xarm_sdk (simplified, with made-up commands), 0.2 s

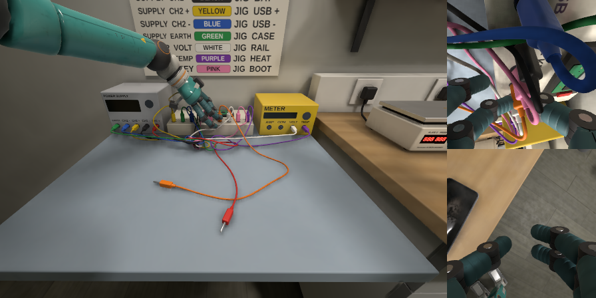R 449 -420 232, 14 -31 -94, -51 -84 20, 19, tips 0 -19 146, 12 18 147, -12 17 147. L 686 284 63, 46 -47 -75, 86 46 23, 16, tips 0 7 143, 12 -39 146, -12 -13 147. Base. Head 24 31. Camera 189 36 268, 78 35 -51, 41 -91 0
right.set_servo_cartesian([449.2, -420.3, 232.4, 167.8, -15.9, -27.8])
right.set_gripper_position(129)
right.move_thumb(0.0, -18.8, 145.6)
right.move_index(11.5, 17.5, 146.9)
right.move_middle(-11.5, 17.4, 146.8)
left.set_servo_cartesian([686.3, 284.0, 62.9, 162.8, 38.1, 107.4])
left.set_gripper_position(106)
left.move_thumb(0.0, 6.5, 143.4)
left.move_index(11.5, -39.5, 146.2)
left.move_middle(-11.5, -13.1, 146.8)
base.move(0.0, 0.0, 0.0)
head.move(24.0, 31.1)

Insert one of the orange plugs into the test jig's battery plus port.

right.set_servo_cartesian([450.6, -419.9, 232.6, 167.8, -15.9, -27.8])
right.set_gripper_position(131)
right.move_thumb(0.0, -18.3, 145.2)
right.move_index(11.5, 17.3, 146.3)
right.move_middle(-11.5, 17.3, 146.9)
left.set_servo_cartesian([685.3, 283.7, 66.8, 163.2, 37.5, 107.6])
left.set_gripper_position(5)
left.move_thumb(0.0, -3.2, 139.1)
left.move_index(11.5, -39.0, 146.4)
left.move_middle(-11.5, 4.7, 139.5)
base.move(0.1, 0.0, 0.0)
head.move(23.8, 31.2)
